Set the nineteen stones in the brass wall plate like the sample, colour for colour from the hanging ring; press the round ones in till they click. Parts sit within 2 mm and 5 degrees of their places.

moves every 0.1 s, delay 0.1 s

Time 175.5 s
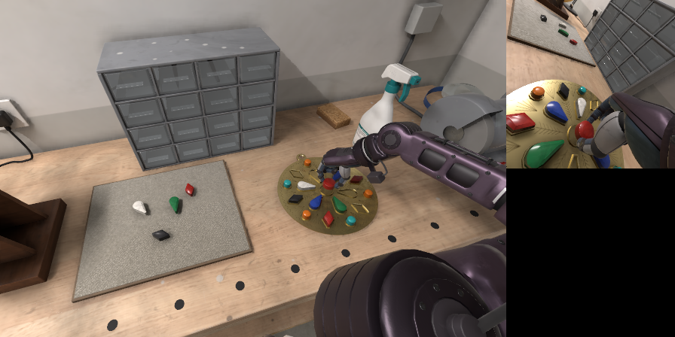C547 R546623352500600500417500556016t512519604i513557605m506538552r491536547l482535543e596570282 E457546

R498511500
R498510500
R498507500
R499505500
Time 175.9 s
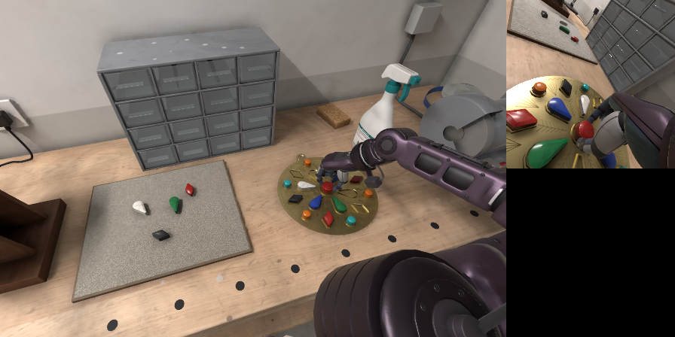C547 R546627353500600500418500557016t512519604i513557605m506538552r491536547l482535543e595571283 E457546

R499503500
hold
hold
R499500499
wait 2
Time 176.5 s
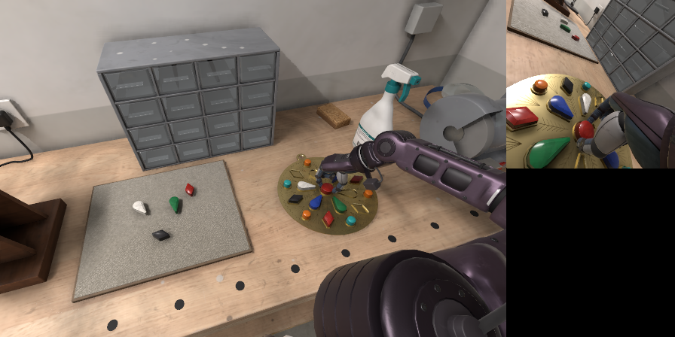C547 R546628353500600500417500557016t512519604i513557605m506538552r491536547l482535543e595571283 E457546

hold
hold
R498500500
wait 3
Rt501508498i501492498
R499499500t500501500i500499500
Rt500498500i500502500
R499498499t500496500i500504500
R499491499t500494500i500508500m500499502r500500501l500500501
R496484499500499500500t500494500m500499506r500498505l501498502
R480478501500496500500t500497500i500504500m500498506r500499504l500498504
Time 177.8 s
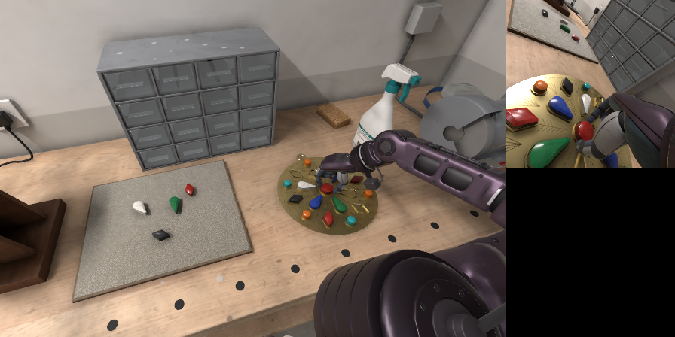C547 R546627352500600500418500557022t512515604i513562605m506538553r491536547l482535543e595570283 E457546

R462477501499492500500m500499506l500499503e493495521
R444482502498490500500t501501500m500500505r500500502l500500502
R433487502498489500500l500501503
R428492501498489500500r500500502
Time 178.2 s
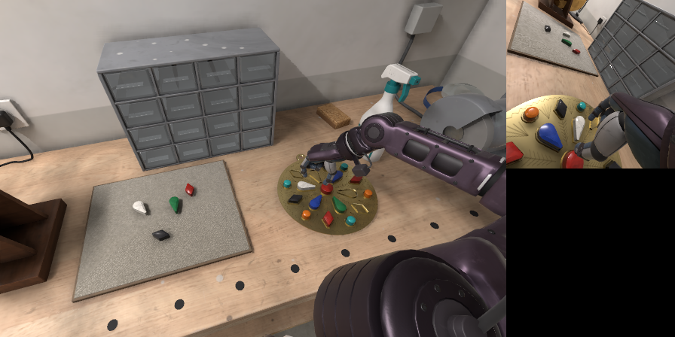C547 R534619353500600499413500549026t512512604i513566605m506536560r491534551l482533546e593568290 E457546

R428494500498489500500
R430496499499489501500r500500502
R430497499499488501500
R430499498500488501500r500500502
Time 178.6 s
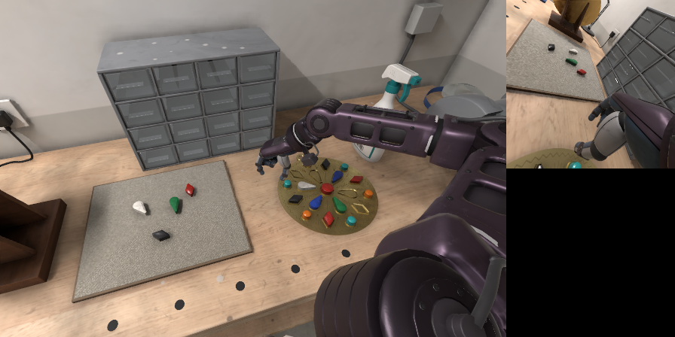C547 R506617353501600496406502535025t513513604i513566605m506537562r491534553l481534549e581560310 E457546

R430502497501488501500
R430505495502489501500r500500501
R432508495503489501500
R439510495503491501500
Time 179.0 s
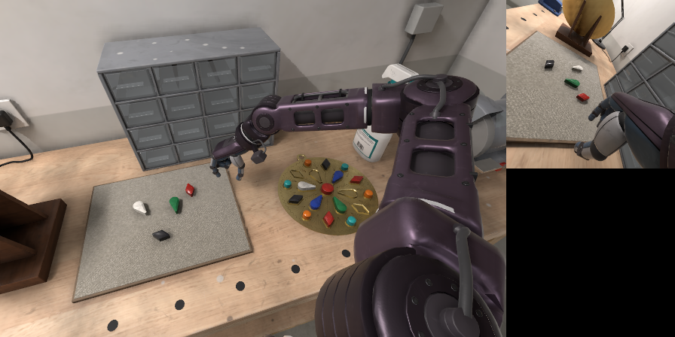C547 R479617352501600497402502519025t513513604i513566605m506537562r491534555l481534549e560553327 E457546

R450510496503493501500
R465509497502495501500
R479507498
R491504499501499501500
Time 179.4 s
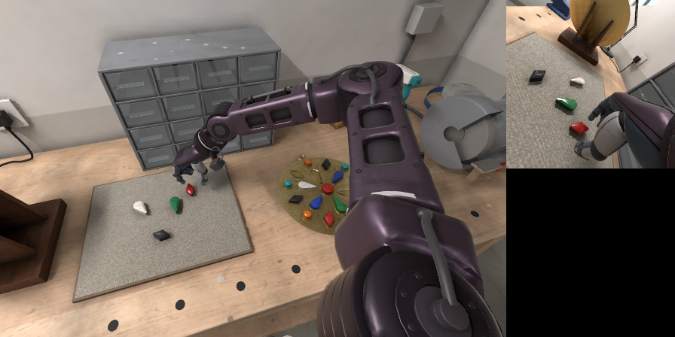C547 R459621351501600499400501509025t513513604i513566605m506537562r491534555l481534549e541553334 E457546

R497501499
hold
hold
hold
hold
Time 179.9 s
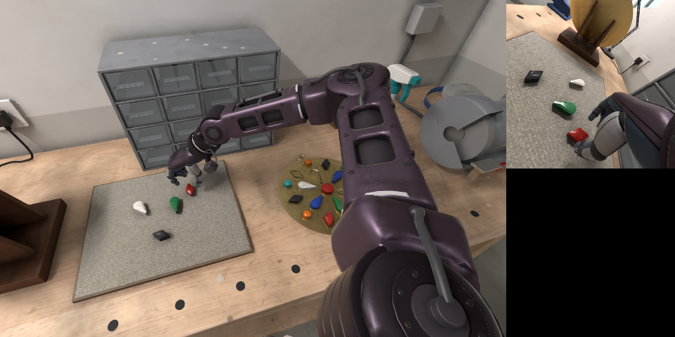C547 R456623351500600500400500508025t513513604i513566605m506537562r491534555l481534549e539554335 E457546

R501498499
hold
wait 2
R500506499500499500500t500505500i500495500l501499501
R501511498
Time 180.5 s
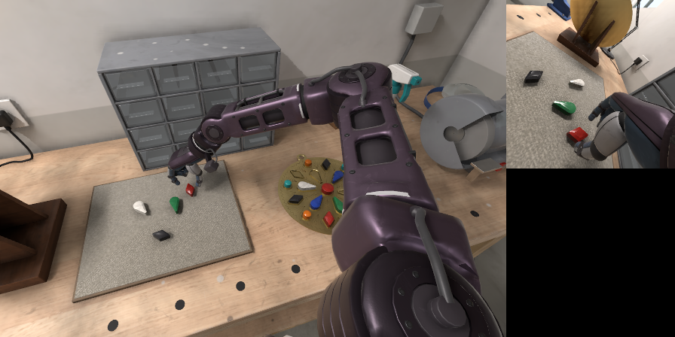C547 R456622351500600500400500508025t513513604i513566605m505537562r491534555l481534549e539553334 E457546

R500513498500499500500i500495500
R500512499t500504500i500495500
R500507499t500504500i500495500
Ri500494500
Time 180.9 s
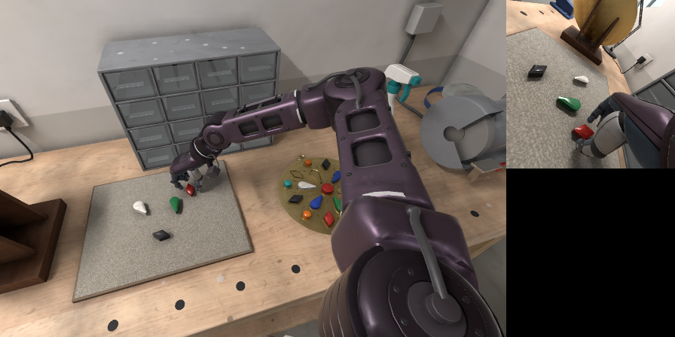C547 R457627351500600500400500507018t513518604i513560605m506537562r491534555l482533550e538556335 E457546

Rt500504500i500494500
Rt499504500i500494500
Rt500504500i501494500
Rt500499500i500498500
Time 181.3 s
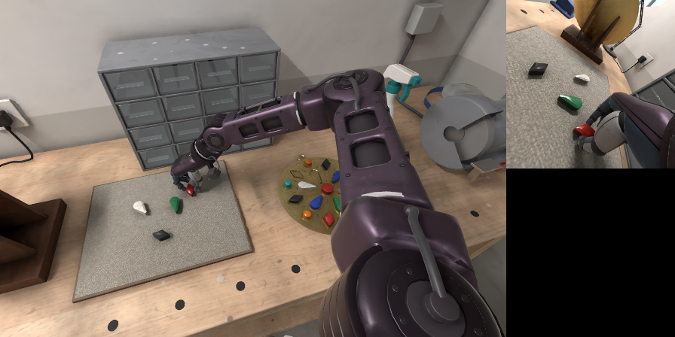C547 R457628351500600500400500507011t513522604i513554606m506537562r491534555l482533550e538556335 E457546

Rt501505499i501493498
Rt501511497i502488496m500500497r500500497l500500498
Rt501516495i502485494
Ri502487495l501500498
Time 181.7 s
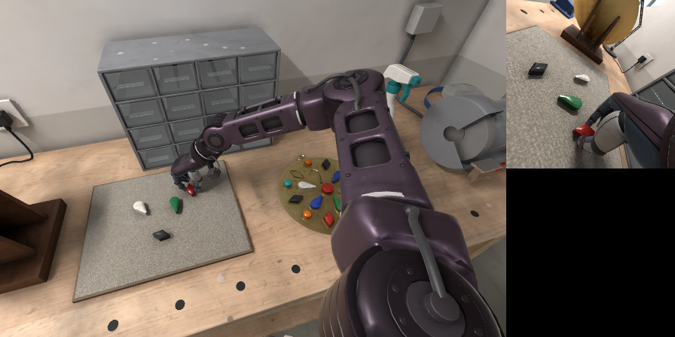C547 R457628351500600500400500507009t513522605i513551606m506537562r491534555l482533550e538556335 E457546

Rt501516496i502485495m500500497r500500498l501500498
R499495499r500500498
R499487499t502516496m500500497r500500498l500500498
R507480501501498500500i503485494m500500497r500500498l500500498e511490497
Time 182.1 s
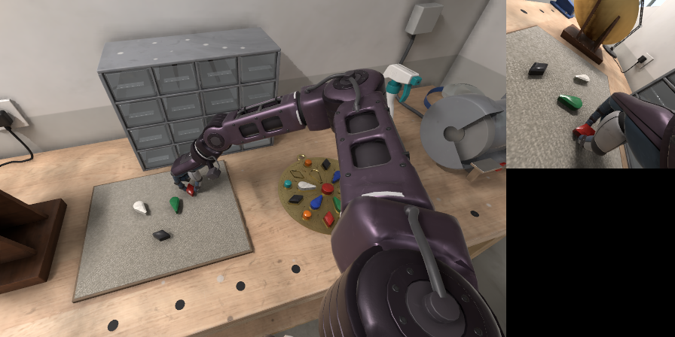C547 R457627351500600500400500507008t513523604i513551606m506537558r492534552l483533547e538556335 E457546

R521479504502496501500e525493494
R536483507502494502500m500500498r500500498l500500498e536499490
R548487509503493503500m500500498r500501498l500501498e546505485
R555491511504493503500e549507481
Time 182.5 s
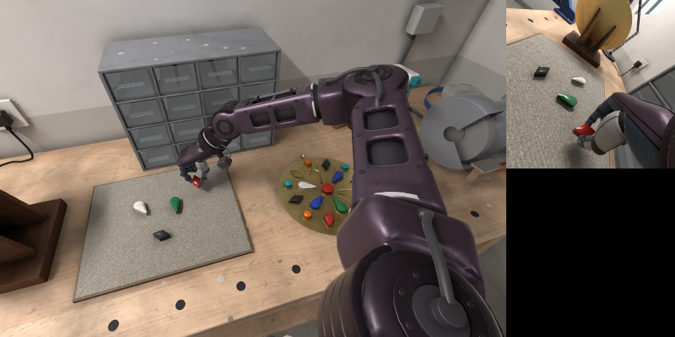C547 R464620353499600502400499502008t513523605i514551605m506537555r492534550l482533545e547554333 E457546

R557493511504494503500e546507478
R557496510503494502500e541506477
R556498510502493501500m500501499r500501499l500501499
R556500510501493499500
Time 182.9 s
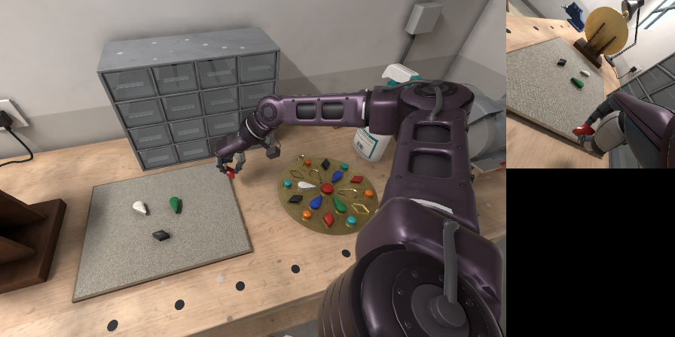C547 R486617358494600507400494493008t513523605i514551605m506537553r492535548l482534543e565556324 E457546

R557503511500492498500
R557506512498490497500
R556508513496488495500
R551509513496487495500
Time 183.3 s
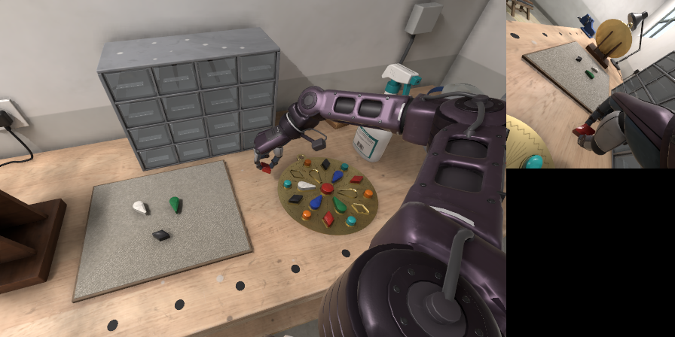C547 R508618362494600506402495482008t513523605i514551605m506538553r492536547l482535542e574557317 E457546

R541509511496487495500
R528509508497489496500
R516507505499491497500
R506505502500495498500
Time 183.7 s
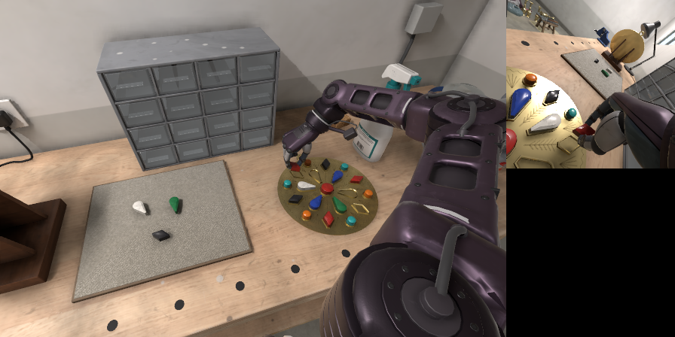C547 R526622366499600501406499466009t513523605i514551605m506538553r492536547l482535542e572558319 E457546

R501502500500498499500
hold
Rt503516495r500501499
hold
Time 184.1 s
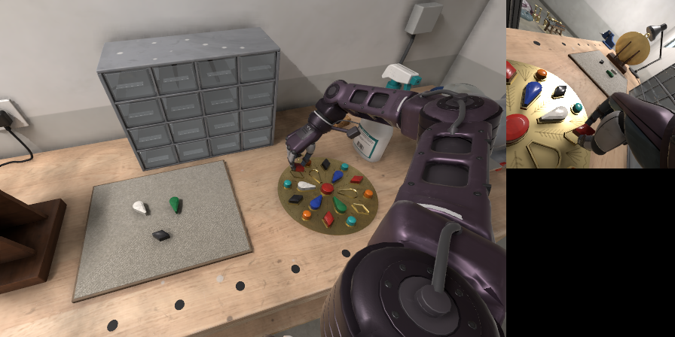C547 R528623367500600500408500462009t513523605i514551605m506538553r492536547l482535542e570558320 E457546

hold
hold
hold
hold
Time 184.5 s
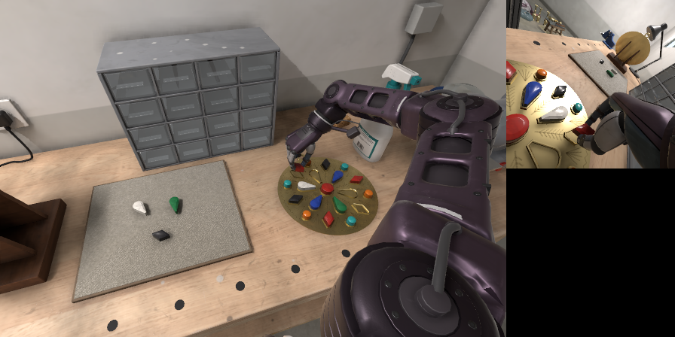C547 R528623367500600500408500462008t514524605i514551605m506538553r492536547l482535542e570558320 E457546

hold
R499506499
R500511499
R500514499
R499511499
R498507500
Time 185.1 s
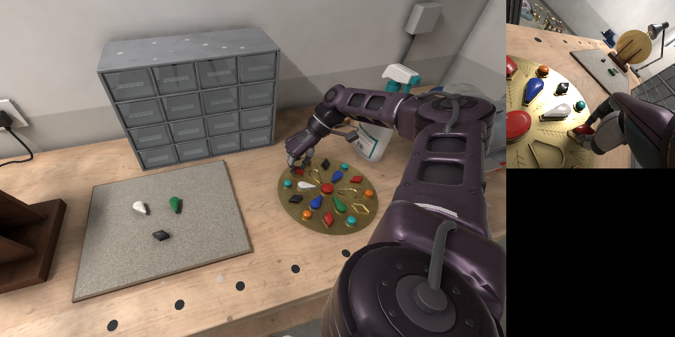C547 R528627367500600500407500462008t514524605i514551605m506538553r492536547l482535542e569559321 E457546

R498502500500499500500
R500500498
R501500497
hold
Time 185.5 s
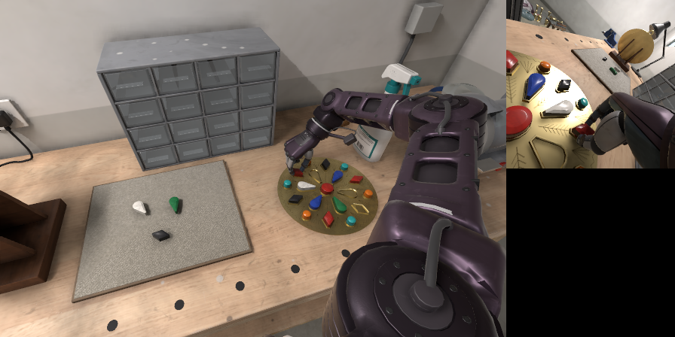C547 R528629367500600500408500461009t514523605i514551605m506538553r492536547l482535542e568559322 E457546

R499501499
hold
hold
Ri501486495
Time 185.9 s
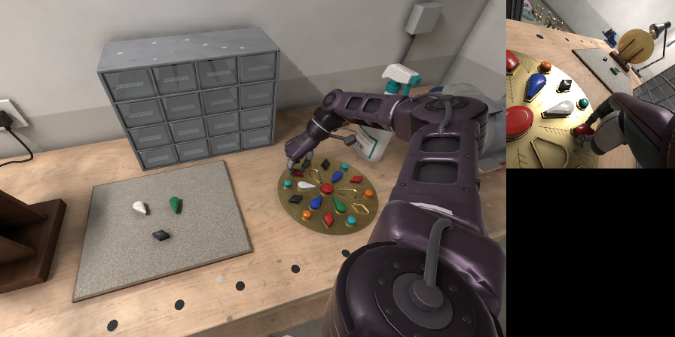C547 R528629367500600500408500461009t514523605i514551605m506538553r492536547l482535542e568559322 E457546

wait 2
R499499499t501508498i501493498
Rt501500500i501500500
Rt500498500i500502500
R499498499t500496500i500504500
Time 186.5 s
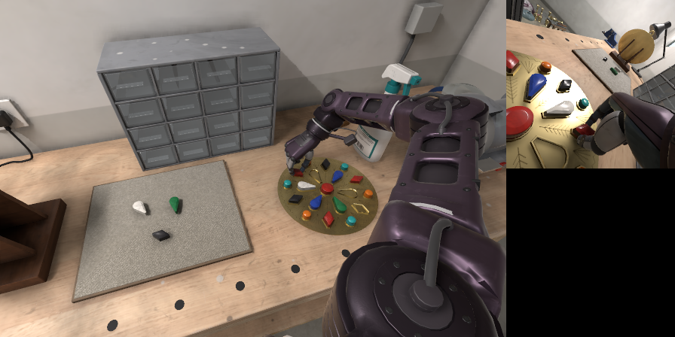C547 R528629367500600500408500461010t514523605i513551605m506538553r492536547l482535542e568559321 E457546

R500492499t500490500i500512500m500500502r500499501l500500501
R498485499i500512500m500498504r500498505l500498504
R487479495501501501500t499495500i499508500m500500505r500499504l500499503
R473477491502502502500t499500500m500500505r500498504l501498505
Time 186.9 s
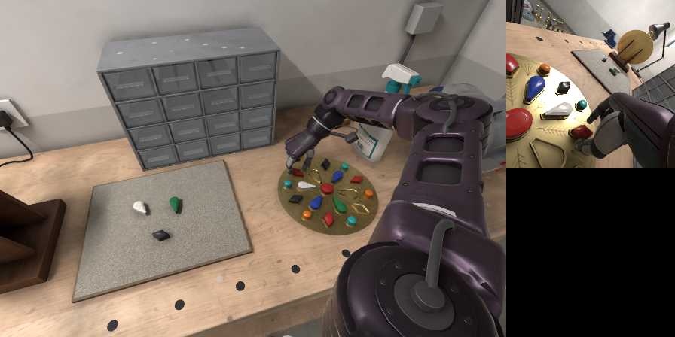C547 R528626367500600500408500461022t514515605i513561606m506538554r492535548l482535543e569559321 E457546

R456481485502502503500m499500505r500499504
R444487482502502504500r500499504l501499503
R436492481503501505500m500499503r500501503
R434494481503500505500r500500502l500500501
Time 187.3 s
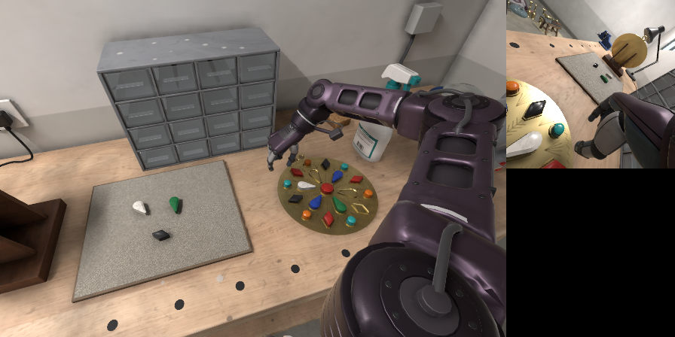C547 R513619362497600503407498463024t513514605i512564606m505537560r492534553l482533548e570558320 E457546

R433496480l500500501
R433497480m500500501
R433499480500499500500
R434502479499499498500
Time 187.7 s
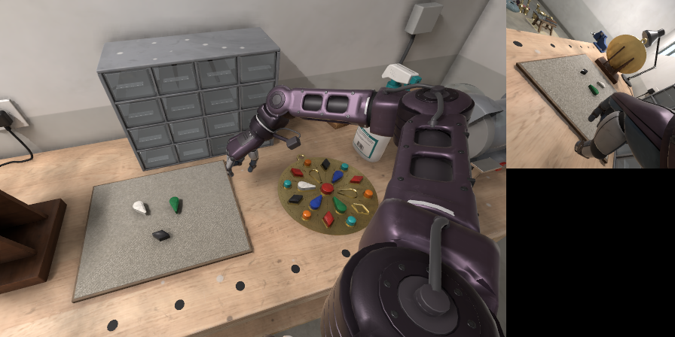C547 R487617355493600505407495463023t513514605i512564606m506536562r492534555l482533550e562558326 E457546

R436504478498500497500
R438506477497502496500
R447508478497502496500
R457509480498502497500
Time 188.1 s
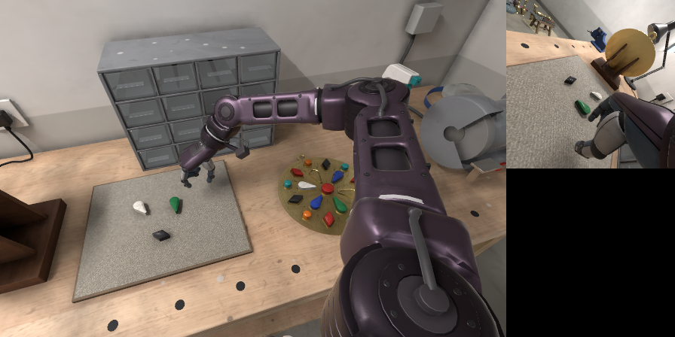C547 R462619347497600503407498463023t513514605i512564606m505536562r492534555l482533550e543559333 E457546

R472508486499502499500
R483506491499502500500
R493503496
R498501498500501500500
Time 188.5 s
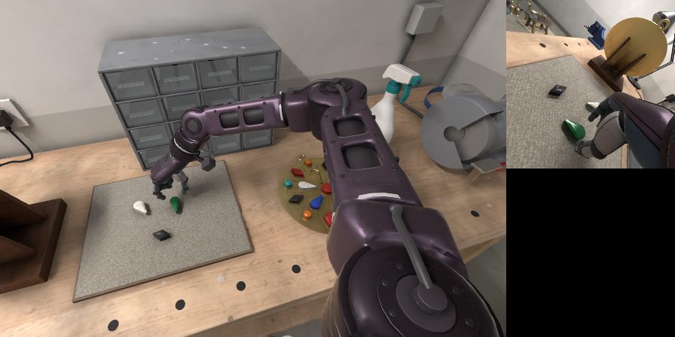C547 R449622341500600500406500466023t513514605i512564606m505536562r492534555l482533550e532560336 E457546

hold
hold
hold
hold
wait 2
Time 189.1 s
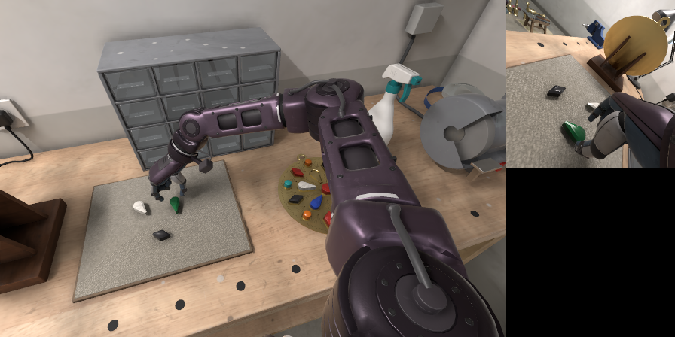C547 R449622341500600500406500467023t513514605i512564606m505536562r492534555l482533550e531560336 E457546

hold
R501504499501499500500t500506500i501494500
R501509498
R501512498i500494500
R500511499t500505500i500494500
R499507499t500505500i500494500
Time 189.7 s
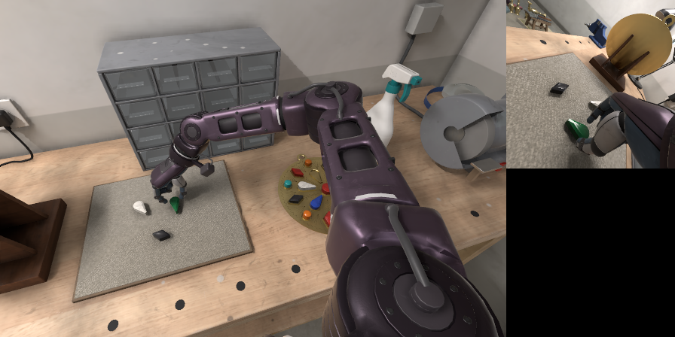C547 R449625341500600500406500466015t513520605i513559606m505536562r492534555l482533550e531562335 E457546

Rt499505500i500494500
Rt500501499i500498499
Rt501507498i501493498m500500499r500500499
Rt501513496i502488496m500500497r500500498l500500498
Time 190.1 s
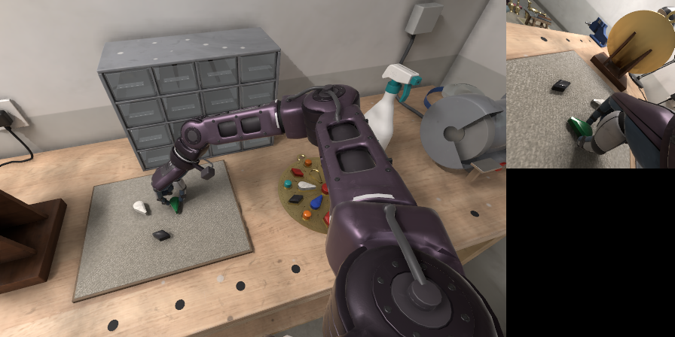C547 R449627341500600500406500466011t512522605i513555606m505536562r492534555l482533550e530563336 E457546

R500499499t501516495i502485495r500500497l501500498
Rm500500497
Ri502485495m500500497r500500498l501500498
Rr500500498
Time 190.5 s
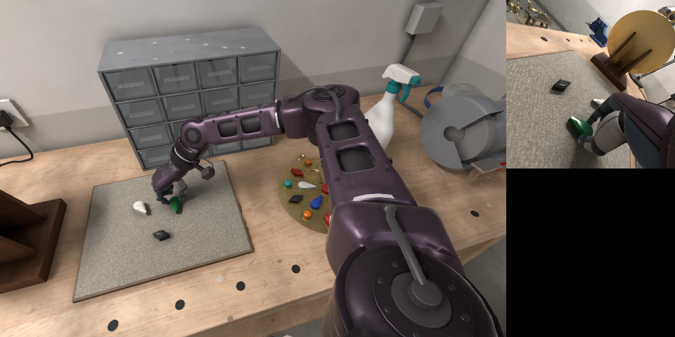C547 R449627341500600500406500466009t513523604i513554605m506537559r492534553l483533548e530563335 E457546

R500495499m500500497r500500498l500500498
R500486499
R511479503500499500500m500500497r500500498l500500498
R531479509500498501500
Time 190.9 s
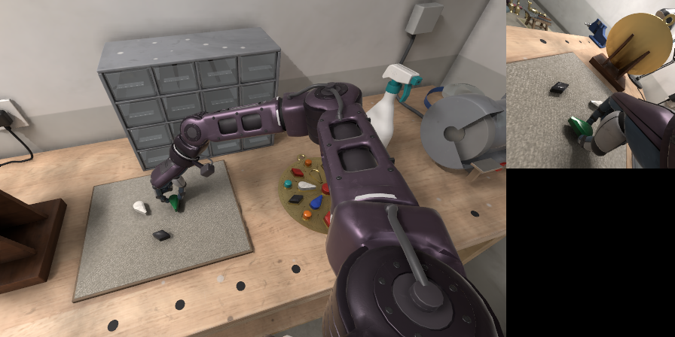C547 R449624341500600501406500466009t513523604i513554605m506537556r492533551l483533546e531562335 E457546

R551483516501498502500
R565487520m500501498r499501498l500501499e556494486
R569490521501500502500e553494483
R570492522501501502500
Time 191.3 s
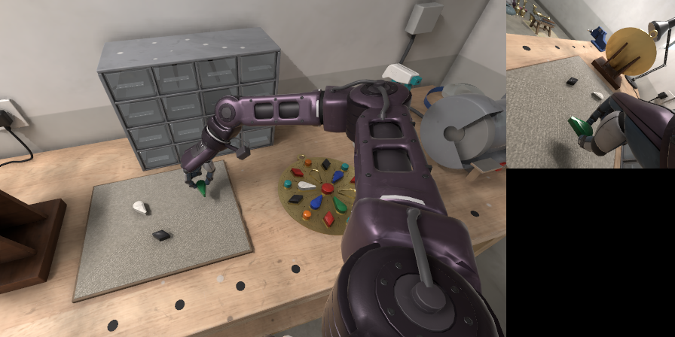C547 R469618348498600502407498464009t513523604i513554605m506537553r492534549l482533544e547559332 E457546

R570495521501502501500
R571497521500503501500
R571501520500503500500r500501499l500501499
R571503519499504499500
